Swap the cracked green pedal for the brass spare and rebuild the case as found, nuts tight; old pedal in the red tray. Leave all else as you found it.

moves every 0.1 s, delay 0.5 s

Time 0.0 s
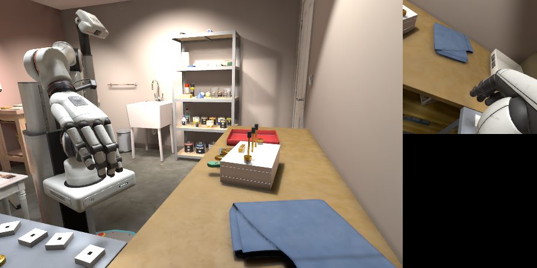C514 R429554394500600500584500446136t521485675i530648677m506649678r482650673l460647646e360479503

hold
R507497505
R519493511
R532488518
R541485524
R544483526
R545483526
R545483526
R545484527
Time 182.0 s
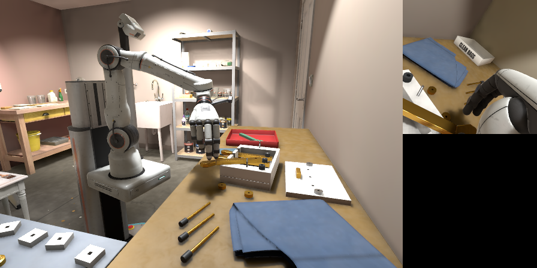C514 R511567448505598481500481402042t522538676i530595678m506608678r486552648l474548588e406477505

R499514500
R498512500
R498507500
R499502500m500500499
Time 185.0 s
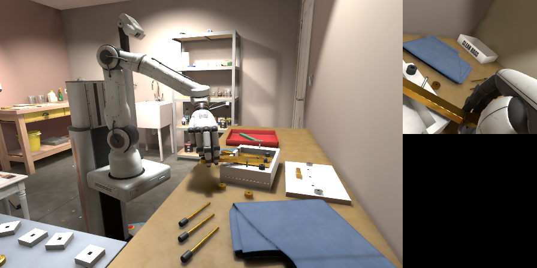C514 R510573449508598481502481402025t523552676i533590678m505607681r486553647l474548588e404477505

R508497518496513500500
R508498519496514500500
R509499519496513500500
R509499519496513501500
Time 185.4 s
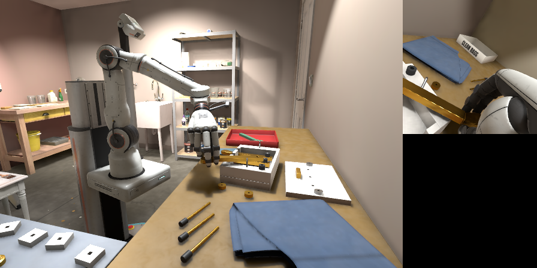C514 R510573450509598481500481402025t522552676i533590678m505607681r486555650l474548588e405477505

R508499519497513501500
R507499517497512500500
R506499514497510500500
R504500509499507501500
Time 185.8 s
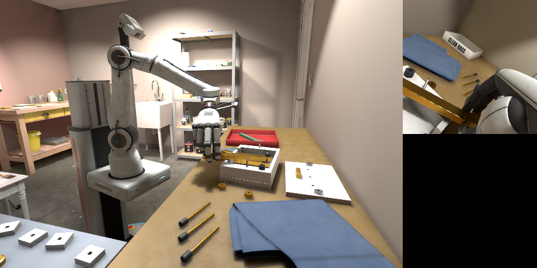C514 R513572457503597474482475405025t522552676i533590678m505607681r486555650l474548588e417478505

R502502504500504502500
hold
R500499500
hold
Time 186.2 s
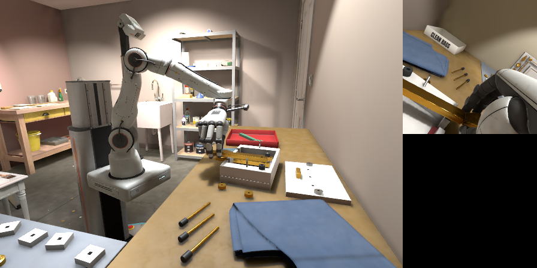C514 R517573465495595469465469411025t522552676i533590678m505607681r486555650l474548588e432481507

R499497500
hold
hold
hold
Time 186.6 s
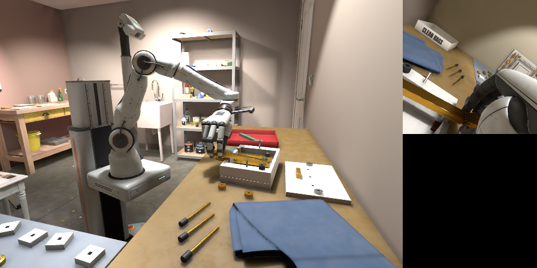C514 R518574467489594469460467414025t522552676i533590678m505607681r486555650l474548588e439483508

R498497499
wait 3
R499495499499501498500
R499494499498502497500
R499497499
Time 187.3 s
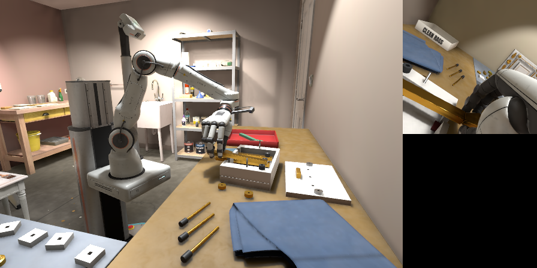C514 R518574467489595469460468414025t522552676i533590678m505607681r486555650l474548588e439483508

R499500500
R499500500499500498500
hold
hold
hold
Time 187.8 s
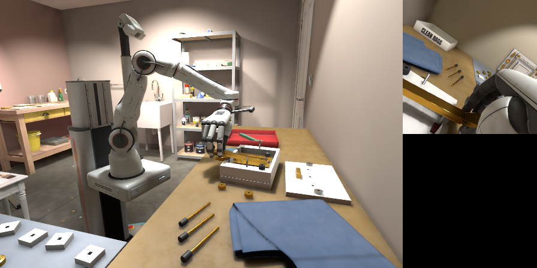C514 R518573467490594469458467415025t522552676i533590678m505607681r486555650l474548588e439483508

R499500500
R499502500500501499500
R499504500
R499504500
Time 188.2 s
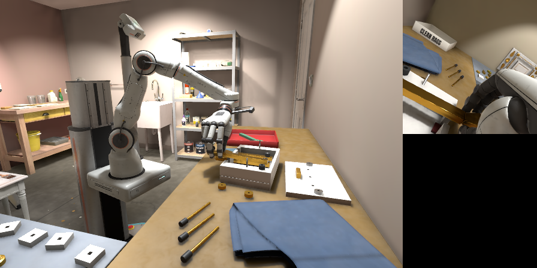C514 R518574467491594468458467415025t522552676i533590678m505607681r486555650l474548588e439483508

R498504500
R498503500
R499501500
hold
hold
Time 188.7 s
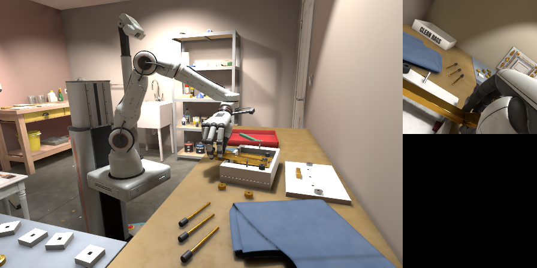C514 R518576467490594468457467416025t522552676i533590678m505607681r486555650l474548588e440484508

hold
R498498500499500498500
R498500500
R499502500499500497500
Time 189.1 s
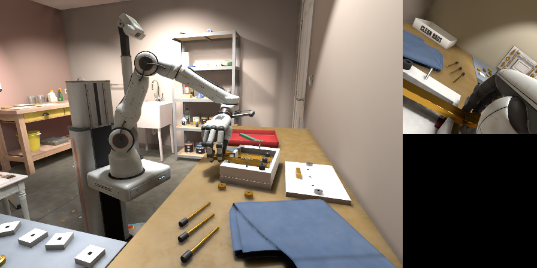C514 R518578467490594468457467416025t522552676i533590678m505607681r486555650l474548588e441484508

R499503500
R498503500498500498500
R498503500498500497500
R498503500
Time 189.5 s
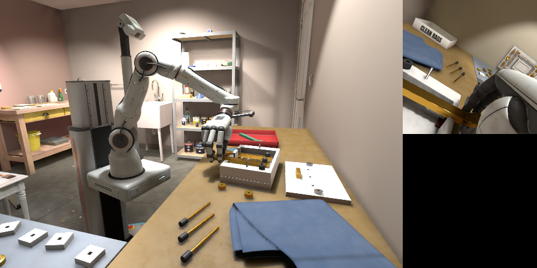C514 R518579467491594468457467416025t522552676i533590678m505607681r486555650l474548588e441484508

R499502500
R499502501
R498503501
R498503500
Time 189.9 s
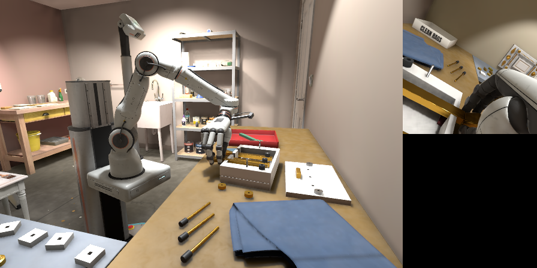C514 R518581467492594467456467416025t522552676i533590678m505607681r486555650l474548588e442484508

R498503500
R498503500
R498503500
R498501500
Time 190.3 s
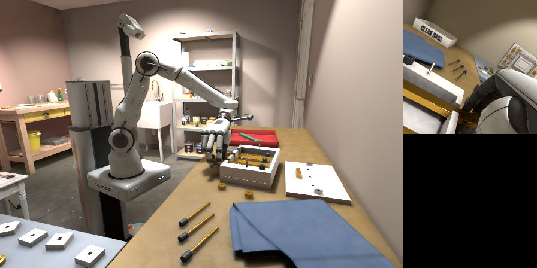C514 R518584467493594467456467416025t522552676i533590678m505607681r486555650l474548588e442484509

Rt504527489r501495495
Rr502493493
Rt503527489r502491491
Rr500497497
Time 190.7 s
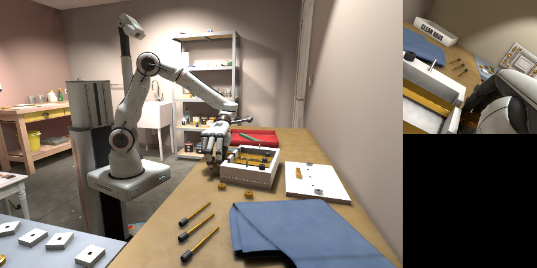C514 R518586467494594467456467416025t522552675i533590678m505607681r486555650l474548588e443485509

R499498500500500499500t499488500i500506500m501506498r498502503
Rt500484500i500507500m501507498r498505505
Rt501483500m501507498r499504504
R499501500500500501500t501481501i501504500m500500498
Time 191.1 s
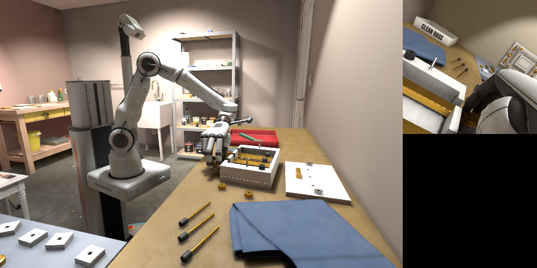C514 R518587467494594466456467416025t523553675i534590678m505607681r487550645l474548588e443485509

Rt500482502i500499500m500495499
Rt500489503i500497500
Rt500497502
Rt500504502m499499500
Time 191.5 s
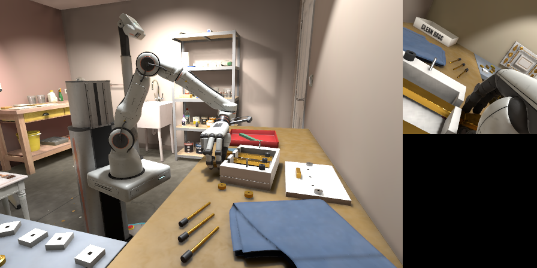C514 R518586467495594467456468416036t523546674i534595677m506613679r486551646l474548588e443485509

Rt500507502
Rt499506501m500499500
Rt498504500
Rt499498499m500497500
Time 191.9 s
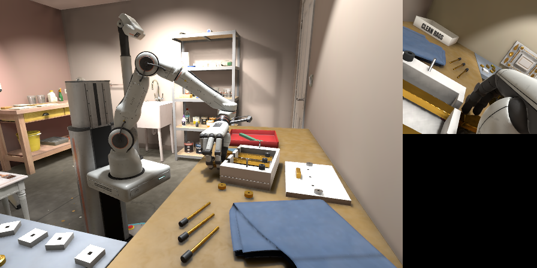C514 R518586466495594468456469416039t523542675i534595678m506609678r486552647l474548588e442484508

Rt499494498m500496500r500500501
R499500499501500500500t500492498m500496500
R499499499502499500500t500494499m500496500r500501501
R499499499503498500500t500492501
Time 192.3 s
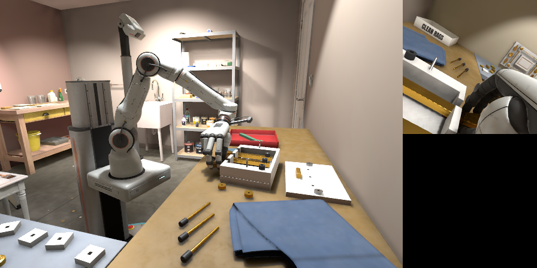C514 R518586467494594467456468416031t523549677i534594678m506609678r486552647l474548588e443485509

R499498499504498500500t500492503m500499500r499502501
R498498499504498501500t500492504m500501499r499502501
R499498498503498501500t500497503m500503499r500501500
R499498499502498500500t499502502r500499499
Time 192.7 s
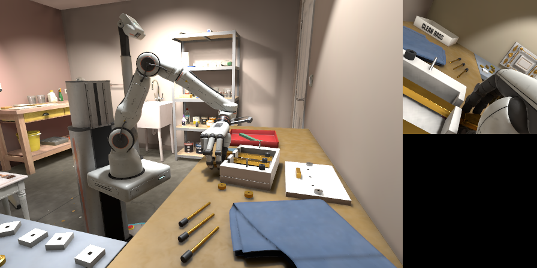C514 R518586467494594468457468416032t523547674i534594678m506607678r486552647l474548588e443485509

R499498499501499500500t499505499m500501500
Rt499501499i498500501r500499499
Rt499498499i497501501
Rt499496499
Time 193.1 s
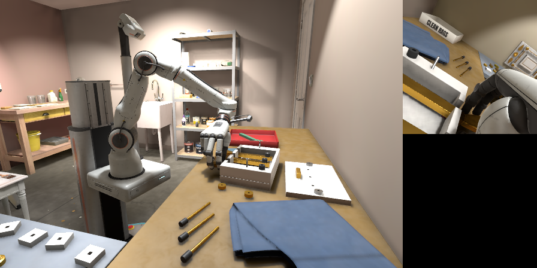C514 R518586466494596473459472413039t523540677i534594678m506606678r485554649l474548588e441484508

R499499499501499499500t499497500i498500500
hold
R499498498501499499500t500498500
R499498498501499499500
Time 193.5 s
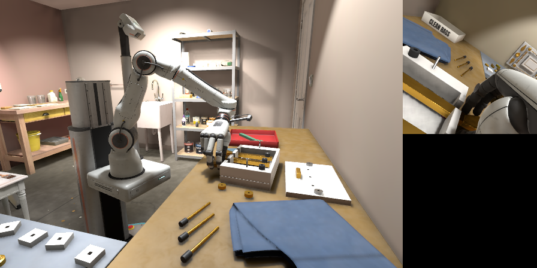C514 R518586466494596474461473412038t522542677i533594678m506608677r485553647l474548588e440483507

R499497498502499499500
R498495498503499500500
R498492499
R499490499
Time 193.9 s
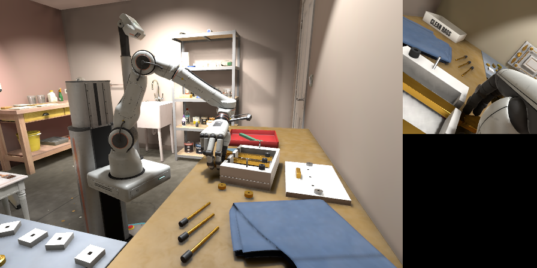C514 R518586466495597475461475411042t521539677i530595678m506608677r485553647l474548588e439483507

R499489500
R499491500
R499495500
R499498499
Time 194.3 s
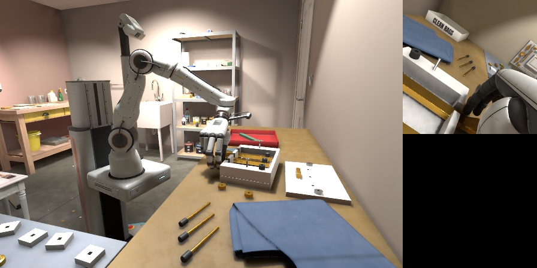C514 R518584466496597478463478410043t521538677i530595678m506608677r485553647l474548588e437482507

hold
hold
hold
hold
